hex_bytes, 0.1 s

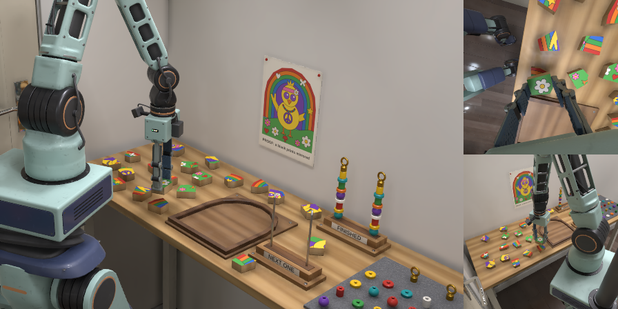R -151 755 1584, -1 100 1, 29 -1 96, 49. Base. Camera 848, 2 39 92, 100 -4 0

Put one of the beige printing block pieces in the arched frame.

6EF7A0808801801925AE7800800800
